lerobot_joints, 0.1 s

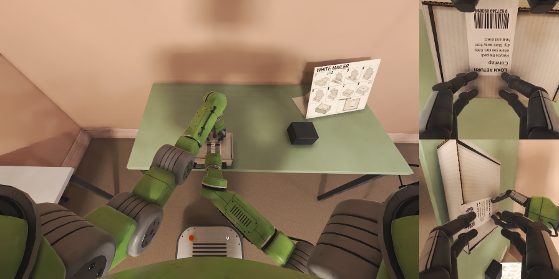R joints -46 -55 74 71 -29 -65 79, 465 -16 138, 82 -1 -57, 57 0 82, 44, tips 19 -30 147, 18 30 147, -18 30 147, -18 -30 146. L joints -24 25 40 26 35 -110 -32, 582 -22 92, 2 -1 -100, 1 100 -1, 40, tips 18 28 146, 18 -28 147, -18 -28 147, -18 27 146. Torso joints 758. Base. Head 0 57. Camera 99 -1 812, 54 0 -84, 0 -100 0
{"right_j1.pos": -45.8, "right_j2.pos": -54.7, "right_j3.pos": 73.6, "right_j4.pos": 70.5, "right_j5.pos": -28.9, "right_j6.pos": -64.5, "right_j7.pos": 79.4, "right_grip.pos": 35, "right_thumb_x.pos": 18.5, "right_thumb_y.pos": -30.2, "right_thumb_z.pos": 146.9, "right_index_x.pos": 18.4, "right_index_y.pos": 30.2, "right_index_z.pos": 146.8, "right_middle_x.pos": -18.4, "right_middle_y.pos": 30.1, "right_middle_z.pos": 146.8, "right_ring_x.pos": -18.4, "right_ring_y.pos": -30.4, "right_ring_z.pos": 146.3, "left_j1.pos": -23.6, "left_j2.pos": 24.6, "left_j3.pos": 40.3, "left_j4.pos": 26.1, "left_j5.pos": 35.4, "left_j6.pos": -109.6, "left_j7.pos": -31.8, "left_grip.pos": 31, "left_thumb_x.pos": 18.4, "left_thumb_y.pos": 27.9, "left_thumb_z.pos": 146.1, "left_index_x.pos": 18.4, "left_index_y.pos": -27.6, "left_index_z.pos": 146.6, "left_middle_x.pos": -18.4, "left_middle_y.pos": -28.0, "left_middle_z.pos": 146.6, "left_ring_x.pos": -18.4, "left_ring_y.pos": 26.6, "left_ring_z.pos": 146.3, "t1.pos": 758.4, "forward.pos": 0.0, "left.pos": 0.0, "turn_left.pos": 0.0, "pan.pos": 0.0, "tilt.pos": 57.2}

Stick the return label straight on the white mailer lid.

{"right_j1.pos": -47.5, "right_j2.pos": -55.1, "right_j3.pos": 72.5, "right_j4.pos": 71.6, "right_j5.pos": -29.6, "right_j6.pos": -66.3, "right_j7.pos": 82.4, "right_grip.pos": 17, "right_thumb_x.pos": 18.5, "right_thumb_y.pos": -17.3, "right_thumb_z.pos": 146.9, "right_index_x.pos": 18.4, "right_index_y.pos": 17.9, "right_index_z.pos": 146.8, "right_middle_x.pos": -18.4, "right_middle_y.pos": 17.9, "right_middle_z.pos": 146.8, "right_ring_x.pos": -18.4, "right_ring_y.pos": -19.7, "right_ring_z.pos": 146.8, "left_j1.pos": -23.4, "left_j2.pos": 25.5, "left_j3.pos": 39.6, "left_j4.pos": 24.9, "left_j5.pos": 35.2, "left_j6.pos": -109.3, "left_j7.pos": -32.0, "left_grip.pos": 33, "left_thumb_x.pos": 18.1, "left_thumb_y.pos": 28.4, "left_thumb_z.pos": 146.5, "left_index_x.pos": 18.4, "left_index_y.pos": -29.2, "left_index_z.pos": 147.2, "left_middle_x.pos": -18.4, "left_middle_y.pos": -29.3, "left_middle_z.pos": 147.6, "left_ring_x.pos": -18.4, "left_ring_y.pos": 33.6, "left_ring_z.pos": 148.3, "t1.pos": 756.1, "forward.pos": -0.1, "left.pos": 0.0, "turn_left.pos": 0.0, "pan.pos": 0.0, "tilt.pos": 57.2}
